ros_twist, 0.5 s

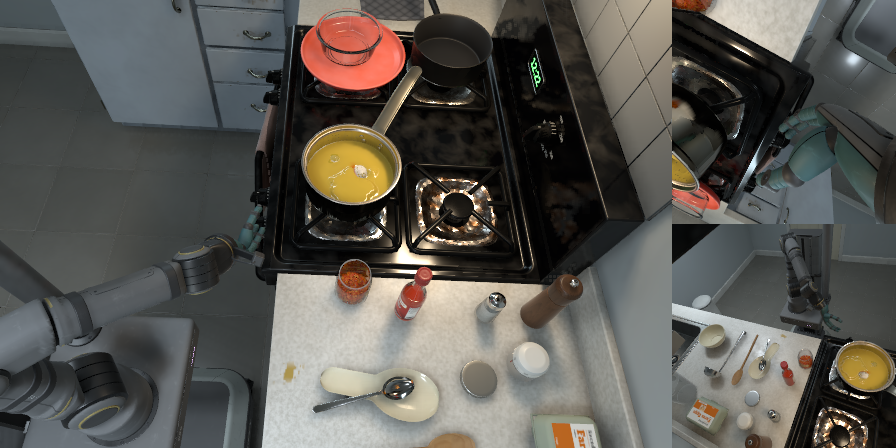R 319 320 1002, 35 93 -9, -8 -7 -99, 59, tips 12 4 105, 20 75 105, 6 75 106. Camera 439 -152 1833, 4 49 -87, 100 2 5

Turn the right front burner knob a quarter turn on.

twist: {linear: {x: -0.057, y: 0.135, z: -0.053}, angular: {x: 0.29, y: 0.01, z: -0.54}}
gripper: {position: 0.059}
thumb: {thumb_x: 0.000, thumb_y: 0.000, thumb_z: 0.000}
index: {index_x: 0.000, index_y: 0.000, index_z: 0.000}
middle: {middle_x: 0.000, middle_y: 0.000, middle_z: 0.000}
